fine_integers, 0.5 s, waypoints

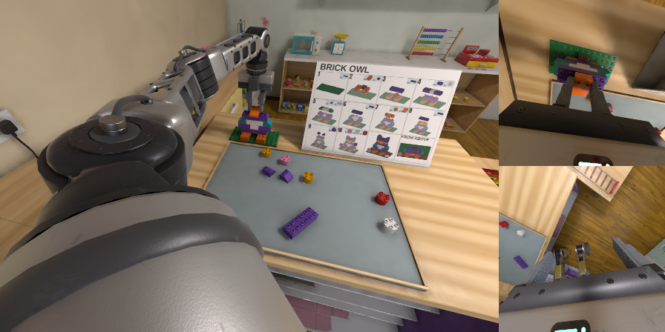R 495 -220 339, 0 0 -100, 0 -100 0, 110. L 431 635 128, -1 -1 -100, 72 -70 0, 30. Base. Head 60 43. Camera 81 72 456, 36 63 -68, 87 -50 0
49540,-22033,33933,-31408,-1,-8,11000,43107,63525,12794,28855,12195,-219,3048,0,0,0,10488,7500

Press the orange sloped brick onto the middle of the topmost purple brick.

49553,-22006,33940,-31411,-1,-5,11000,43280,63425,11594,28846,12210,-279,2068,-4,2,-1,10484,7499
